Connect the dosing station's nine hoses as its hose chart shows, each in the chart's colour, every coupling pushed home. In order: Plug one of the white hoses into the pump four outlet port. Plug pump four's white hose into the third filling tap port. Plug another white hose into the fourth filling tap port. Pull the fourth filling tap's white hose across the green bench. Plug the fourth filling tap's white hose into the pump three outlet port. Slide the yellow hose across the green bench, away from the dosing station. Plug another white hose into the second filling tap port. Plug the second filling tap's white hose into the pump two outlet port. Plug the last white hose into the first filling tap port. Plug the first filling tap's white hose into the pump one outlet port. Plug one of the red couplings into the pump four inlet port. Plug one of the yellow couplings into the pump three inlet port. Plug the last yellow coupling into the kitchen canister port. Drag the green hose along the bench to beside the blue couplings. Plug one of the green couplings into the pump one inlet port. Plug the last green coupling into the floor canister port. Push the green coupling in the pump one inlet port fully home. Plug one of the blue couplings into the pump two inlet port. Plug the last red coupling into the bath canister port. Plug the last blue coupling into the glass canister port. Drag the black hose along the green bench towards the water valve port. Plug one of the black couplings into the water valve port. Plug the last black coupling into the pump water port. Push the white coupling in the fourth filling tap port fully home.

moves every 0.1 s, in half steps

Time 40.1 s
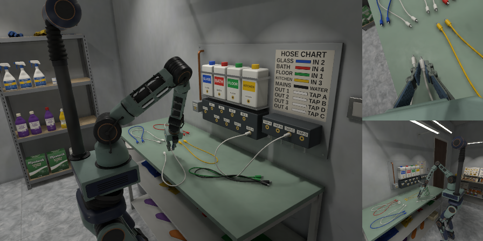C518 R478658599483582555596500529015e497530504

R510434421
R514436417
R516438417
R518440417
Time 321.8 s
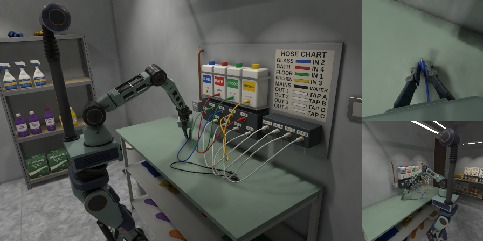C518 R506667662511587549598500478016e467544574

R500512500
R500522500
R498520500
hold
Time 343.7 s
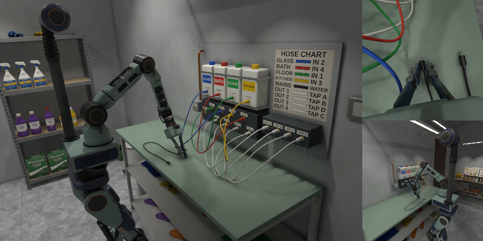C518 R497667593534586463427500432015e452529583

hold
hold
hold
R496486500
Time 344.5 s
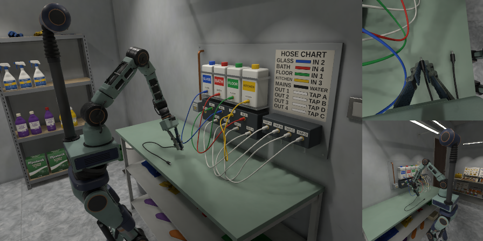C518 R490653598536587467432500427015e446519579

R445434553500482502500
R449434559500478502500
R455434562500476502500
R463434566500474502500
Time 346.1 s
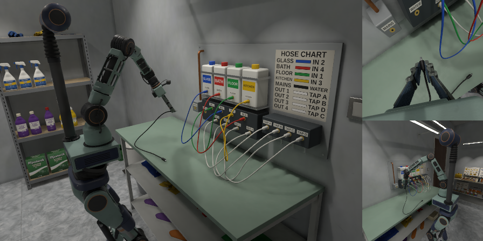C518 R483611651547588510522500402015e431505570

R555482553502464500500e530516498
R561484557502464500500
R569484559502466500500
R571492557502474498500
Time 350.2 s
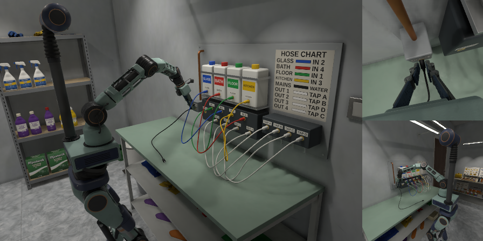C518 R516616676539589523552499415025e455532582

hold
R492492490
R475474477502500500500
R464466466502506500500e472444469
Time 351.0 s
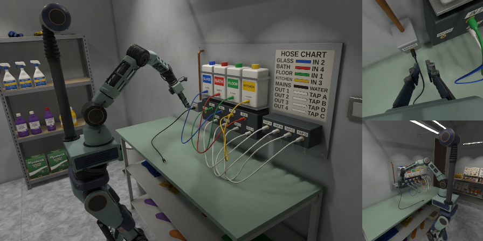C518 R505610664543588518538500407023e446516574

R465506438500536496500
R467512438500536496500
R467516438500538496500
R467520438498538496500
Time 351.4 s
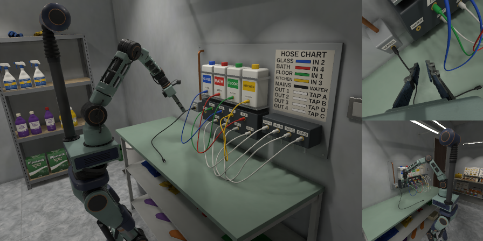C518 R499612651549587508514501401023e437509573

R469522439498536496500
R469524437498536498500
R471522437498536498500
R471526437498538496500
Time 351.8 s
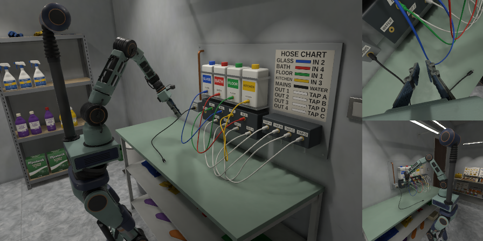C518 R491617636552585492484500401023e432507574

R471528439498538496500
R471528441498536496500
R471530439498536496500
R471532439496536498500
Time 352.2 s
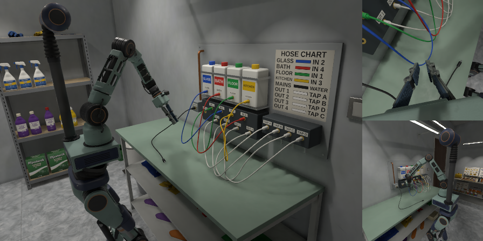C518 R484624623551583477457501410023e430507576

R471532439496536498500
R473532441496536496500
R473534443496536496500
R475534443496536498500
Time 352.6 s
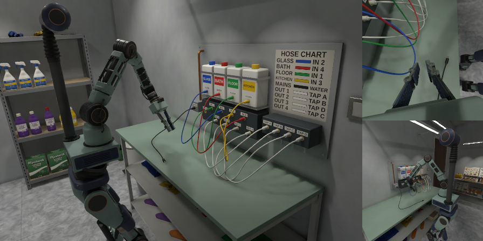C518 R478631610545581462434501425023e431509580

R473536443496536498500
R473538443496536498500
R473540445496536498500
R477542447496536498500
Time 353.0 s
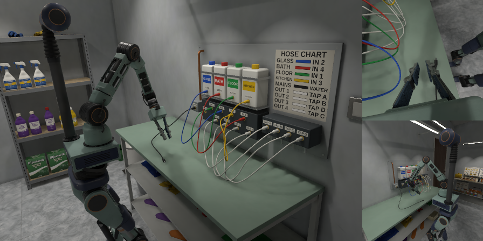C518 R473638599535579450418500443023e435513583

R477544449496536498500
R478546455496534498500
R482546463496532500500
R487542475498524500500
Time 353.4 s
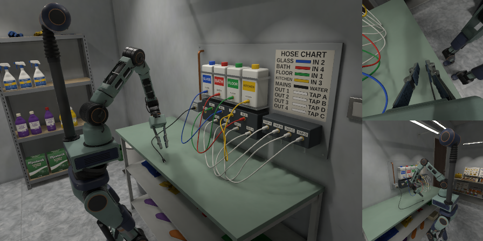C518 R468649587520577439405500469023e440520587

R493540484500512500500e511526517
R496530490
R498512496500500500500
hold
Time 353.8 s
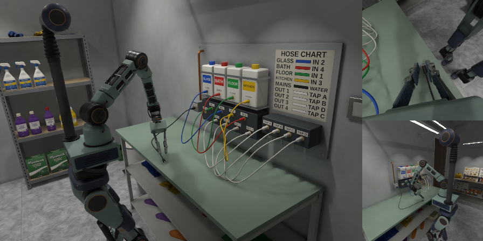C518 R467655585516577438403500474023e442524589

hold
R500500502
R498510502500496500500
R498528504500492500500
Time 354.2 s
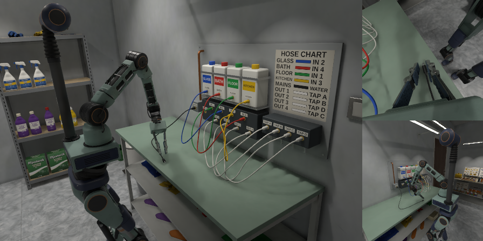C518 R466657585518577438404500473023e442525590

R498538504500490500500
R498538504
R498532502500496500500
R500526500
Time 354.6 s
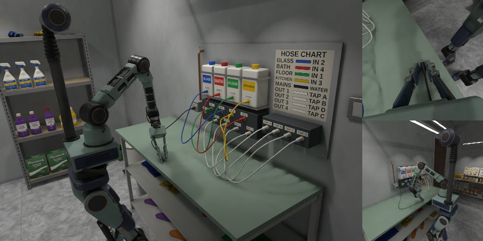C518 R466665586520576439405500468023e444530594

R500518500
hold
hold
R500498500502500500492
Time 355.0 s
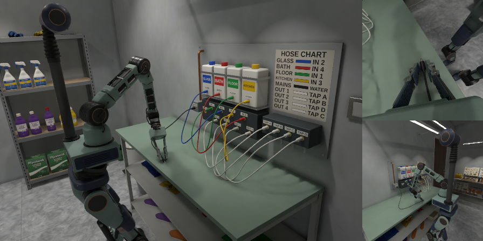C518 R466666586521576439405500468023e444532595

R500500500
hold
hold
R500502500
R500512500
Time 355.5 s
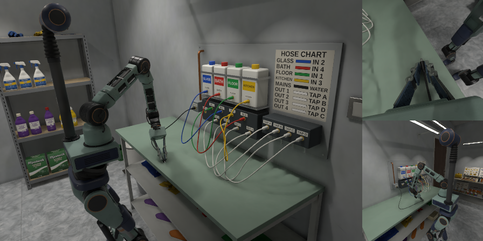C518 R466666586521577439405500468016e444532595

R500524500
R500520500
R500516500500500502492
R500516500500500502492
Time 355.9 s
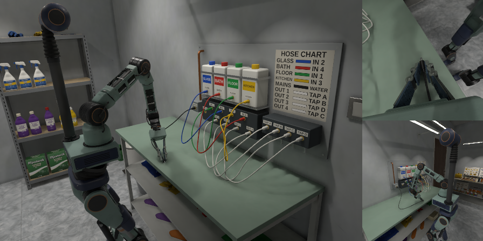C518 R466668586521576438405500468016e445533596

R500516500502500500492
hold
hold
hold
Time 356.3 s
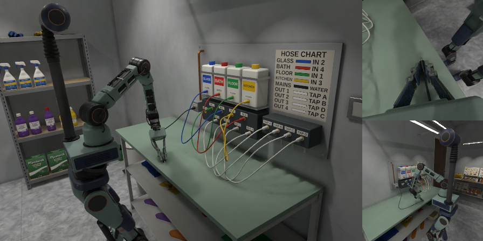C518 R466668586521576438405500468015e444533596

R500488502502498502500
R500458506502494502500
R499434514502484502500
R493430526502474502500
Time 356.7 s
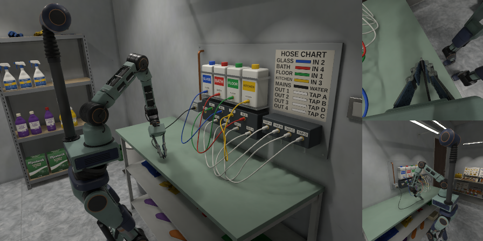C518 R466660588524577441407500462015e441526592

R494432536502468500500
R494434542500464500500
R494438544500464500500
R494442546500464500500
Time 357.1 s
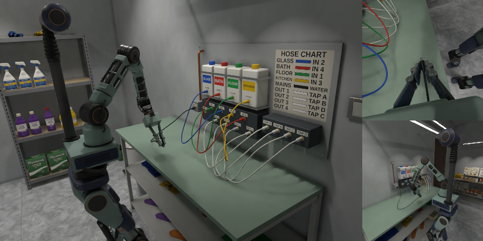C518 R465645596538578450420500440015e432515587

R495446550500464500500
R493446554498464500500
R495450554498464500500
R497454556500464500500
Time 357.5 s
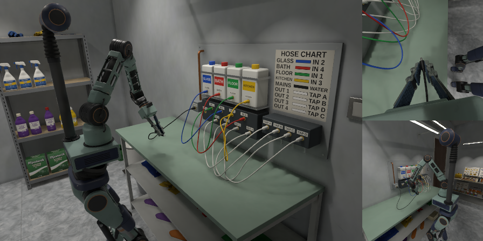C518 R463633608550578462440500420015e424508583

R499456554502464500500
R503458554500462500500
R507460552500462500500
R510462550502464500500
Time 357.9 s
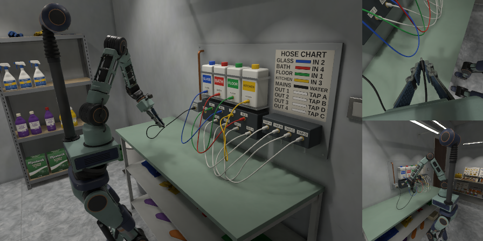C518 R464624620558578477465499406015e419503578

R514462545502464500500
R518462541500464498500
R524464541500462498500
R528466541502462500500
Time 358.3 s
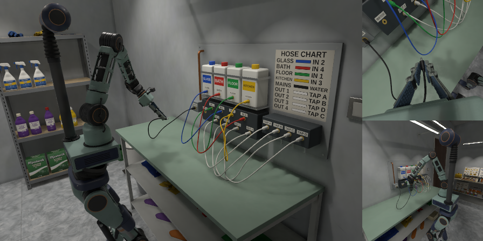C518 R468616630563578494492499400015e416499571

R532466538502464500500
R536468540500464500500
R542470544500464500500
R550472546502464500500
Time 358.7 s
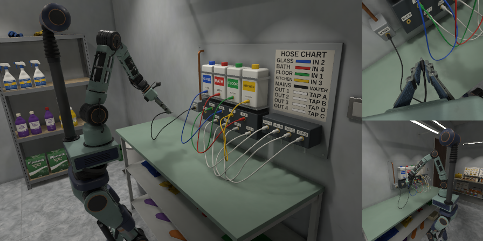C518 R474609637562578509516499401015e416497566

R563478551502464500500
R573486554502466500500
R583500554502470500500
R589508552502476500500
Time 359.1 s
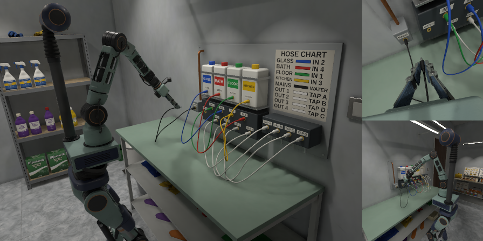C518 R491606650556579526543500410015e425500565

R592520543502484498500
R592528531502488498500
R586534508
R581536482
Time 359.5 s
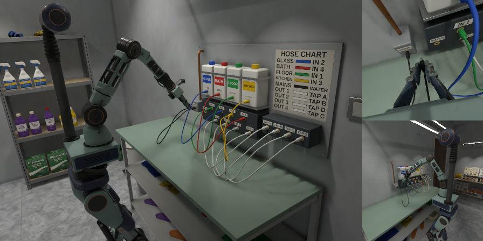C518 R509610657554578532552499414015e439509568

R566530465e530518495
R552522457e519508487
R538512460e513504483
R526506467e509502484
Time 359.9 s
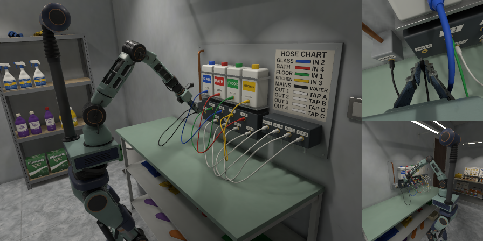C518 R523616648554578532552500414015e445512566

R513502481e503500490
Re502500498
hold
R500502500
